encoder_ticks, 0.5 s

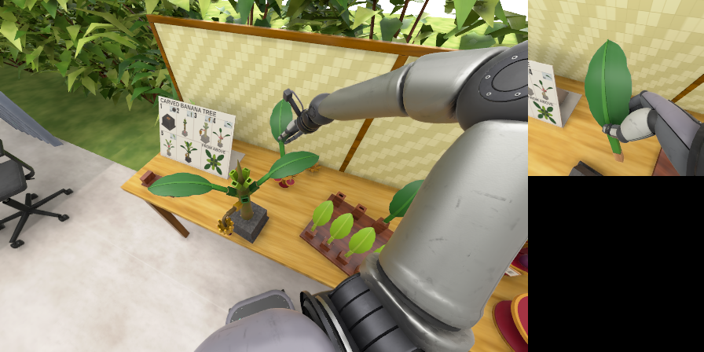R joints 157 26 -1 105 -28 -18 72, 559 -218 355, 25 63 -74, 62 -69 -38, 5, tips 13 29 105, 18 47 106, 4 46 105, -11 43 103. Torso joints 837. Base. Camera 122 -24 743, 59 -18 -79, -29 -96 0
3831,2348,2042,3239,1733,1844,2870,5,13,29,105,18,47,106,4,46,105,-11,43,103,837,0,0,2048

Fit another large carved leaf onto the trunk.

3613,2454,2360,3022,1822,1586,2710,0,13,34,104,18,45,105,4,46,105,-11,42,102,838,0,0,2048
